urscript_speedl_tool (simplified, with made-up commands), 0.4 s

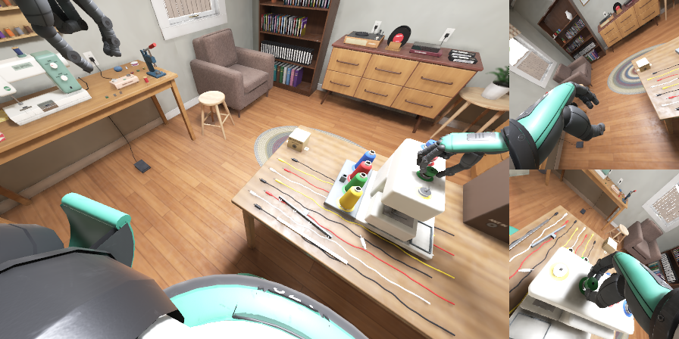R 496 380 304, 0 100 -1, -79 1 62, 22, tips 15 27 124, 24 63 125, 6 65 125, -10 40 63, -21 40 56. L -272 95 338, 5 99 13, -34 14 -93, 40, tips 15 -19 125, 24 -74 126, 6 -74 125, -10 -40 66, -21 -40 59. Base. Head 20 48. Camera 643, -1 77 64, 100 2 0

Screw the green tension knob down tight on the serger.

right: speedl(in_tool([-0.003, 0.002, 0.000, -0.01, 0.00, 1.69]), a=5)
right: rq_move(238)
right: set_thumb([0.002, 0.015, -0.004])
right: set_index([-0.002, -0.008, -0.003])
right: set_middle([0.001, -0.007, -0.002])
right: set_ring([0.000, 0.001, -0.007])
right: set_little([-0.001, -0.001, -0.006])
left: speedl(in_tool([0.000, 0.000, 0.000, 0.00, 0.00, 0.00]), a=5)
left: rq_move(149)
left: set_thumb([0.000, 0.000, 0.000])
left: set_index([0.000, 0.000, 0.000])
left: set_middle([0.000, 0.000, 0.000])
left: set_ring([0.000, 0.000, 0.000])
left: set_little([0.000, 0.000, 0.000])
set_base([0.000, 0.000, 0.000])
set_head([0.00, 0.00])
